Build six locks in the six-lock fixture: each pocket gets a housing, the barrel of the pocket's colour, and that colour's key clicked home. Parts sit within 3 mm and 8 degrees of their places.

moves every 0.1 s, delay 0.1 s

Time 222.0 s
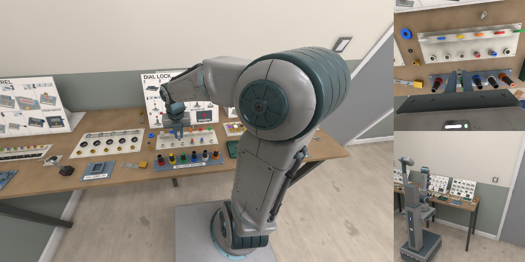C547 R489616349499600501599501512013e533521278 E493546

R550497476
R545499478
R537500483
R526502489
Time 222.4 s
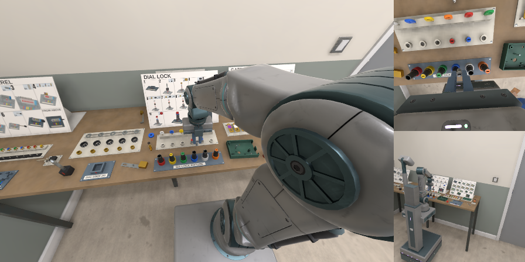C547 R508615339499600501599501512013e533521260 E493546

R515504494
R506504497
hold
hold
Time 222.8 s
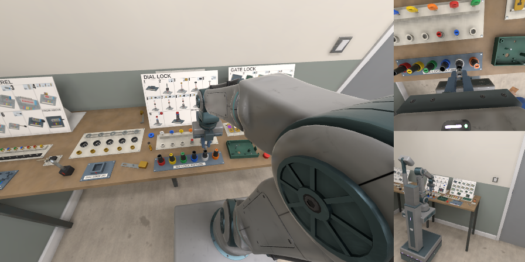C547 R514616336499600500599501512013e533521258 E493546

hold
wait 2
R500504500
R500508500
R500510501
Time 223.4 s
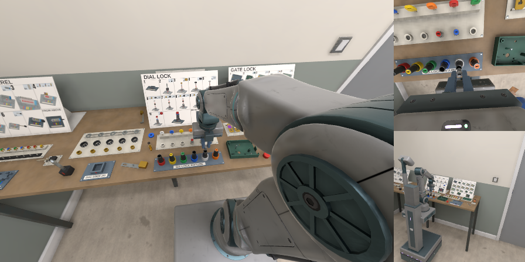C547 R514618336499600500599501512013e533521259 E493546

R500509501
R500507500
R500504500
hold
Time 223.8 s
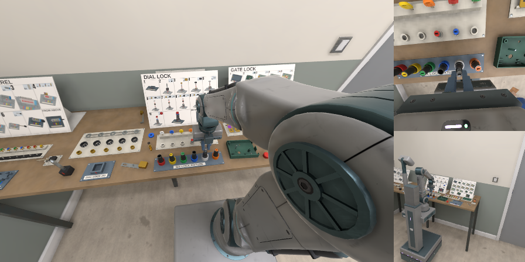C547 R514621336499600500599501512013e534521261 E493546

hold
hold
R500506499
R500511499
R500511500
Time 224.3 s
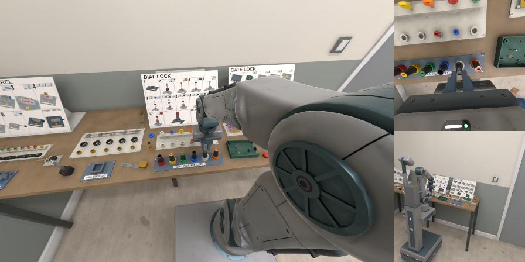C547 R514623336499600500599501512013e534521262 E493546

R500508500
R499504500
hold
R500500500
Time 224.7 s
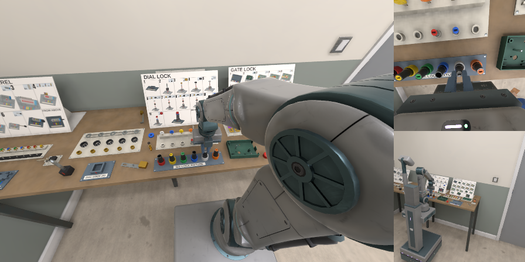C547 R514626336499600500599501512013e534521264 E493546

hold
R500500500500500500514
hold
hold
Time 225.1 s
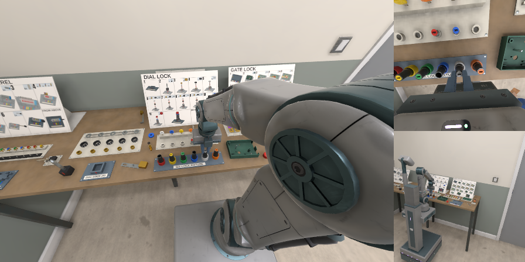C547 R514626336499600500599500512027e534521264 E493546

hold
R500499500
R500495502
R500491506
R498492520
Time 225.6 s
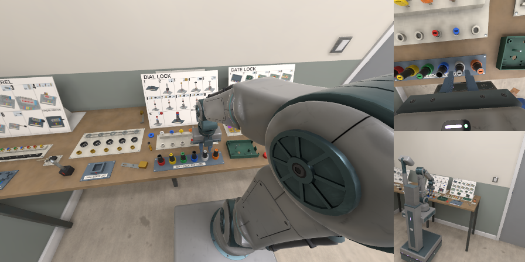C547 R514624337499600501599500512027e534521264 E493546

R496497534
R495505546
R494511548
R495518537
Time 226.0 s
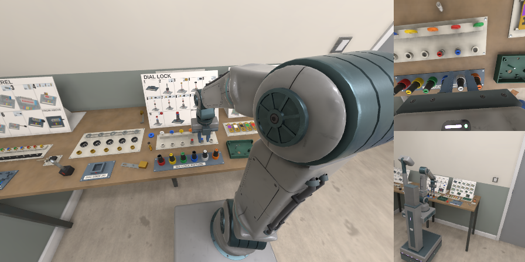C547 R512624352500600500599500512027e535521276 E493546

R497523523
R499521511
R500516504
R500508500
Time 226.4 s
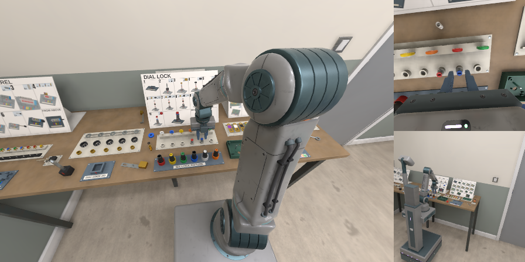C547 R511634361500600500599500512027e536524293 E493546

hold
hold
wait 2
R500499499500500500497
R501499499500500500473
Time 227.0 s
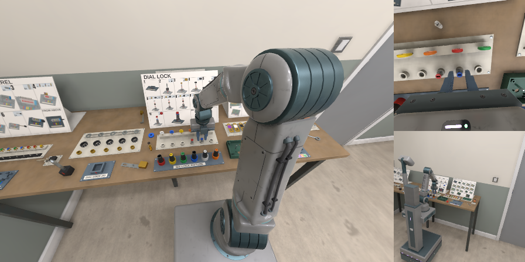C547 R511634361500600500599500512027e536524293 E493546

hold
R500500500
hold
R500499499
R500493499
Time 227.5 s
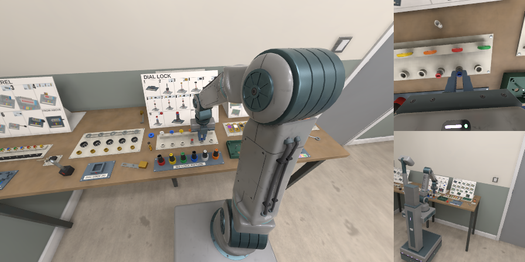C547 R511634361500600500599500512013e536524293 E493546

R500484499
R499473495
R496466488
R492468478
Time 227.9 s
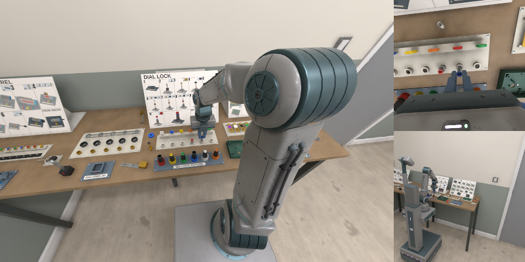C547 R511625359500600500599500512013e535522285 E493546

R488474469
R486483461
R485490458
R487496464
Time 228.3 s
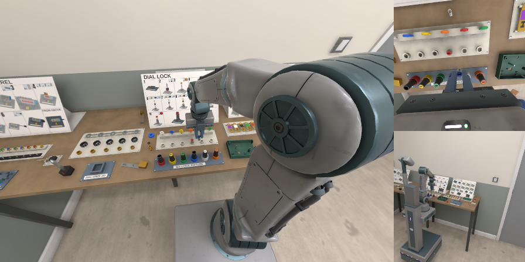C547 R505616345500600501599500512013e534521267 E493546

R490500472
R494503483
R497504492500500501500
hold
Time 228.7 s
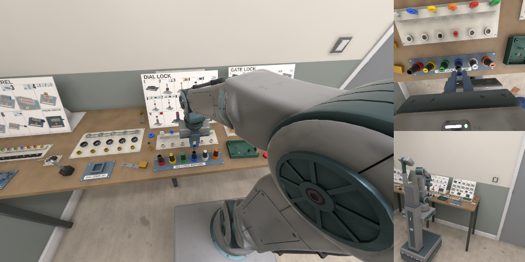C547 R501616335499600501599501512013e534521260 E493546

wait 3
R500500500
hold
hold
R500504501
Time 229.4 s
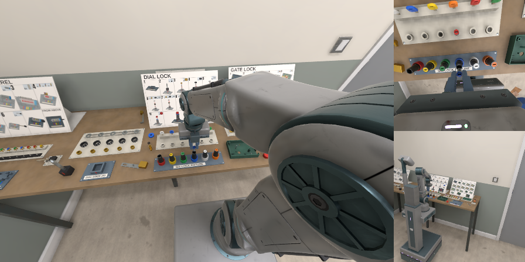C547 R501616334499600501599501512013e534521260 E493546

R500509502
R500510502
R500509500
R500506499
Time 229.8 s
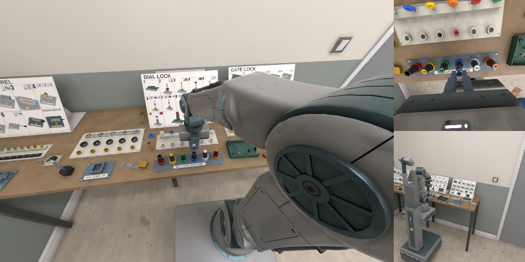C547 R501619335499600501599501512013e534521263 E493546

R499504500
hold
hold
hold
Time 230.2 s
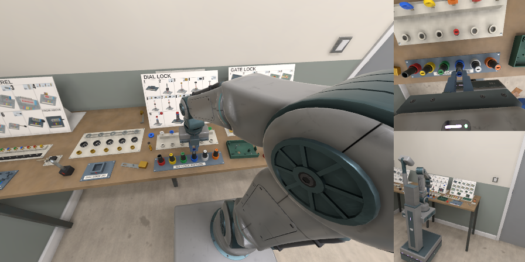C547 R501621335499600501599501512013e534521264 E493546

R501506500
R500511500
R500511500
R500508500
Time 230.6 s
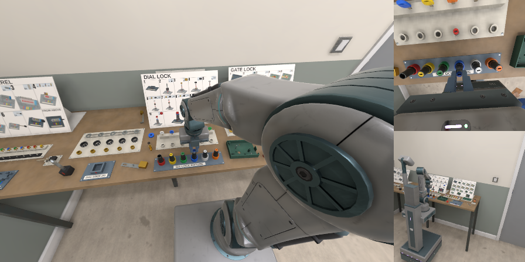C547 R501624335499600501599501512013e533521266 E493546

R500505500
hold
hold
hold
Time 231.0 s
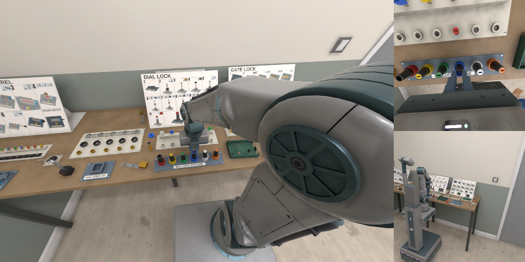C547 R501626335499600501599501512013e533521267 E493546

R500500500500500500514
hold
hold
hold
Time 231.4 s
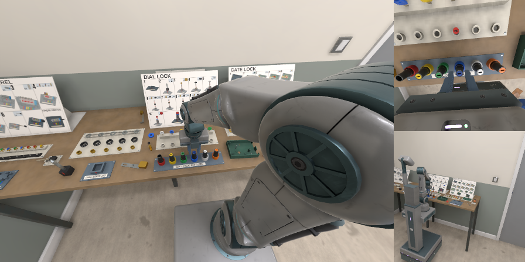C547 R501626335499600501599501512027e533521266 E493546

R500497501
R500492503
R499490513
R497494528
R495501541
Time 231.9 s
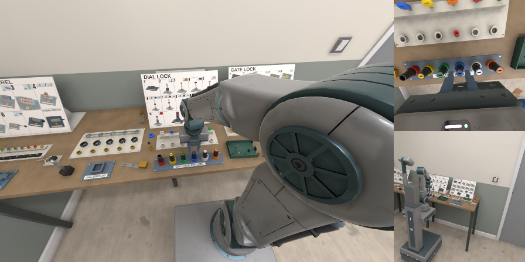C547 R501623339499600501599501512027e533521271 E493546

R494507547
R495514542
R496522530
R498523516e502507529
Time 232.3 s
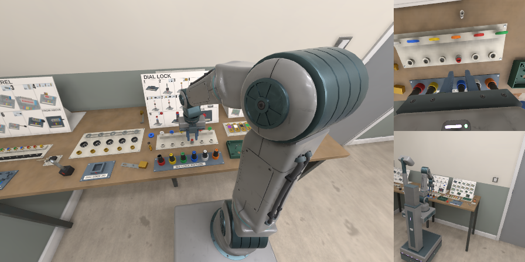C547 R499627357499600500599501512027e533524291 E493546

R499519506
R500512501
hold
R500500499
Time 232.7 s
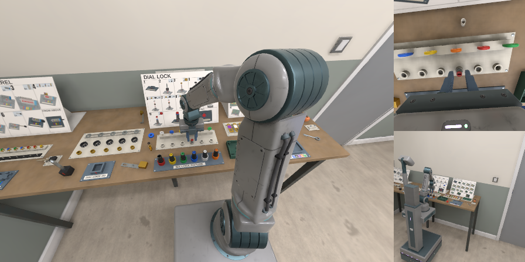C547 R498634359499600500599501512027e534525296 E493546

hold
hold
hold
R500500500500500500497
R501499500
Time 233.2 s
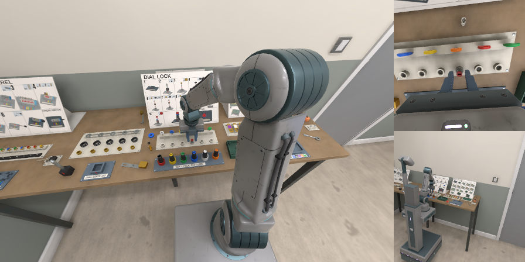C547 R498634359499600501599501512027e534525296 E493546

R501499500500500500476
hold
hold
R500499500
R500491499
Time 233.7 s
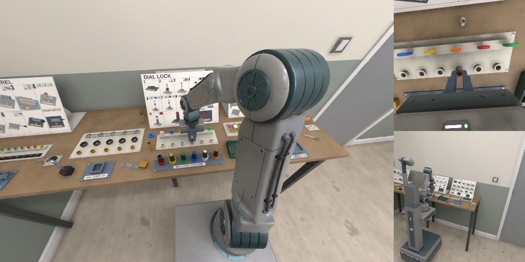C547 R498634359499600501599501512013e534525295 E493546

R499482499
R494474495
R487470489
R476471480500500499500
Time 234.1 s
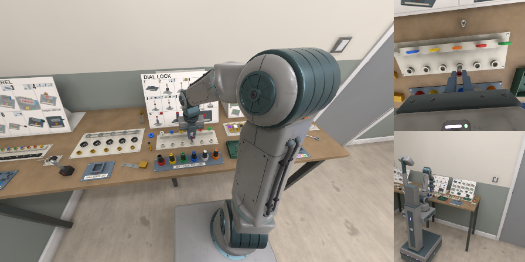C547 R496625358499600501599501512013e533523288 E493546

R468476472
R462484468
R459489466
R458494465
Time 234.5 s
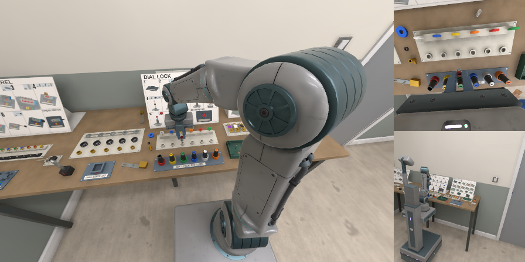C547 R482616346500600501599500512013e531522281 E493546

R459497466
R465499471
R473500478
R484502487500500501500
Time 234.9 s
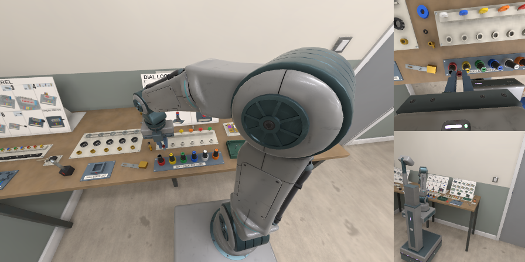C547 R466615332500600501599500512013e528522281 E493546

R493504494
R498503498
hold
R500500500
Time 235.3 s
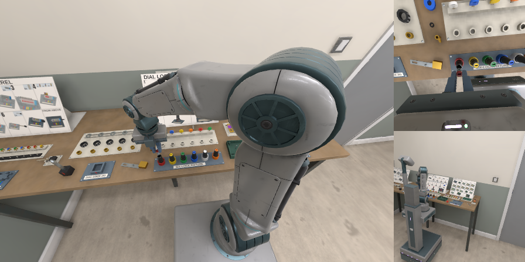C547 R463616330499600501599500512013e528522281 E493546

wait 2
R500505501
R500509501
R500510501
R500508500
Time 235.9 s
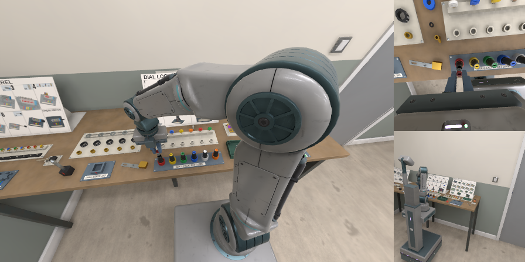C547 R463619330500600501599500512013e527522283 E493546

R500506500
R500504500
R500502500
hold
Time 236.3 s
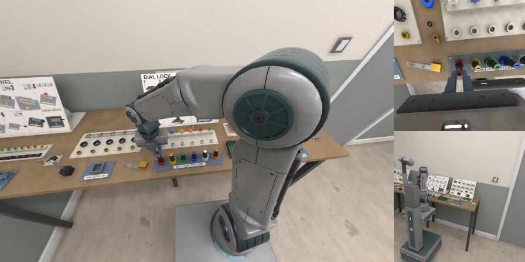C547 R462621330499600501599500512013e527523284 E493546

hold
R500506500
R500511499
R500511500
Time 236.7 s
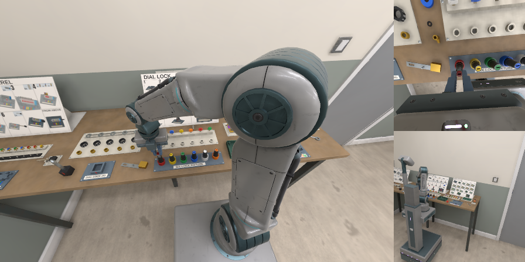C547 R462623330499600501599500512013e527523285 E493546

R500508500
hold
hold
R500500500
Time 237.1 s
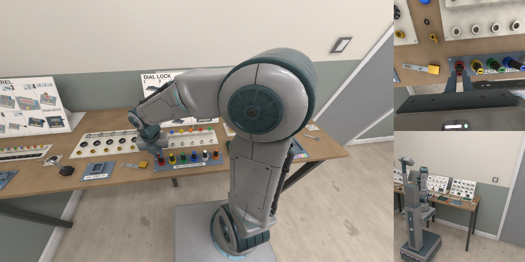C547 R462626330500600501599500512013e526523286 E493546

hold
R500500500500500500511
hold
hold
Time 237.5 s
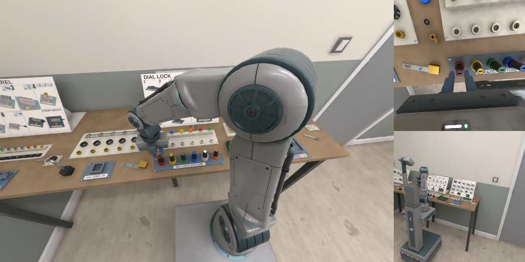C547 R462626330500600501599500512024e526523286 E493546

hold
R501499500
R501493501
R500486503500497500500
R498481512500486500500
R497479522500475499500
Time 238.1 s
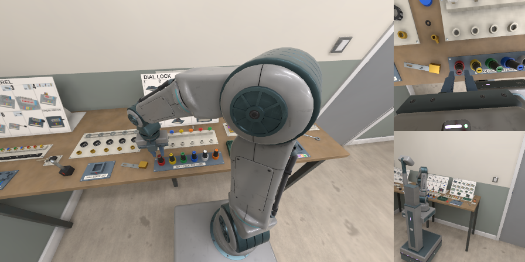C547 R462622331499600501599500517024e527523285 E493546

R497483529500468499500
R496488531500465500500
R496492531500464500500e501507528
R497495532500464499500
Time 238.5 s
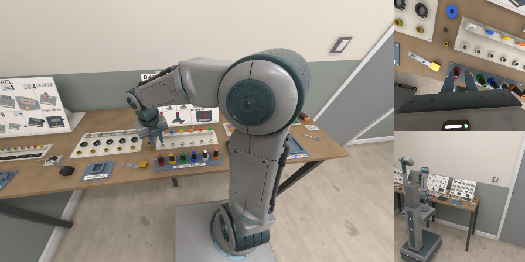C547 R461615343499600501580500561024e527525295 E493546

R497497532500464499500
R496498531500464500500
R496498531501464500500
R497500531501465500500
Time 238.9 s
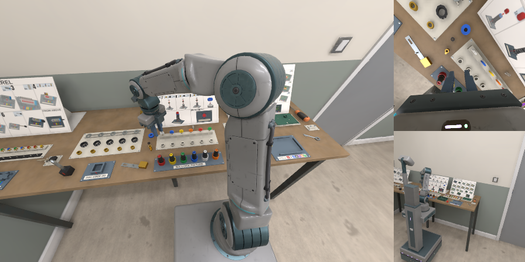C547 R459614357500600500537500593024e527530307 E493546

R497503527500470500500
R498508522500476500500
R498520515500483500500
R498531509501489500500
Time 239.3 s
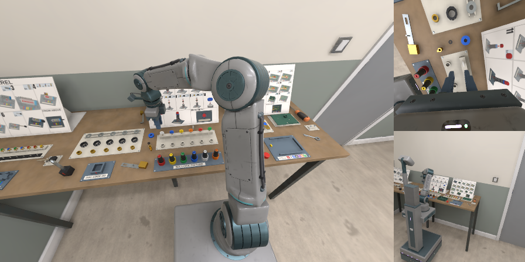C547 R458616368499600500495500600024e527536318 E493546

R499533504501495500500
R500528501
R501521500500500500500
R500514500
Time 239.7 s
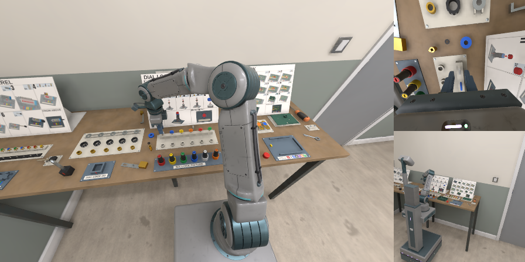C547 R458629369500600501488499599024e525539322 E493546

R500506500
hold
hold
R500500500500500500476
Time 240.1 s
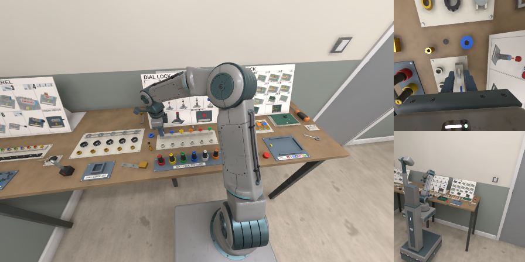C547 R458632369500600501488499599024e525539323 E493546

hold
hold
hold
R500498500
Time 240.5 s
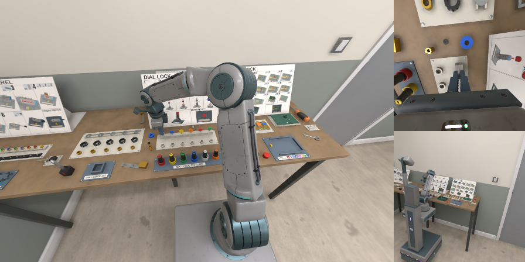C547 R458632369500600501488499599005e525539323 E493546

R500492500
R501483499
R502469498e507493490
R504458497
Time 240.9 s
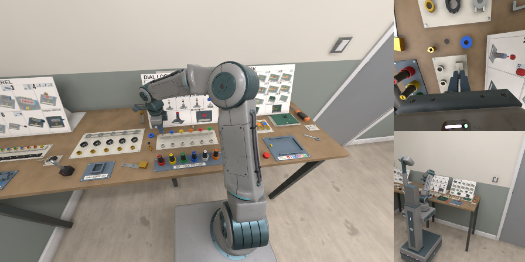C547 R458624369499600501488499599005e527537320 E493546

R510458494
R517465490
R526479485
R534491480
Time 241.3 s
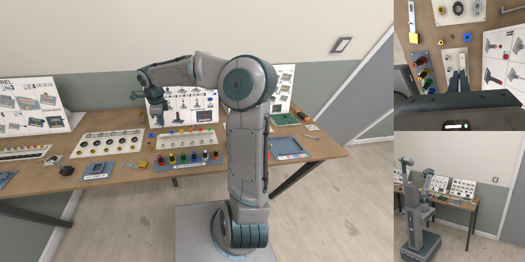C547 R465610365499600501488499599004e532531310 E493546

R540498476
R544500474
R546500473
R546500473
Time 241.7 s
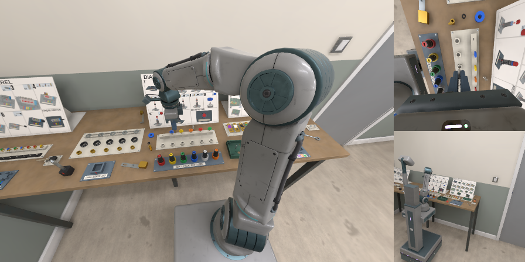C547 R483609354499600501489499599004e536523287 E493546

R546500473500500499500
R545500473
R544500474
R541500476
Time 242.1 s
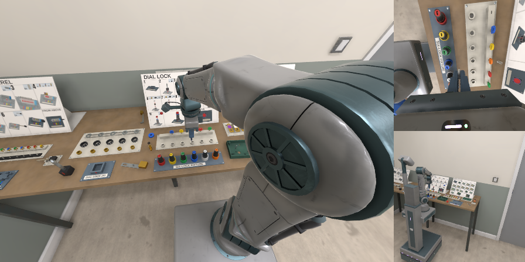C547 R503609343499600502489498599004e528521262 E493546

R533501481
R523503486
R513506493
R505508498
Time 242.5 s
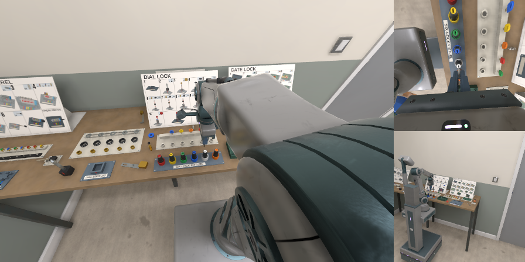C547 R514610336499600502489498599004e524522253 E493546

R501506500
hold
hold
hold
hold
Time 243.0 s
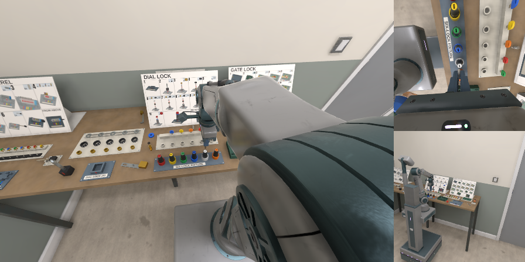C547 R514612336500600501489499599004e525522253 E493546

R500505500
R500509500
R501511500
R500511500
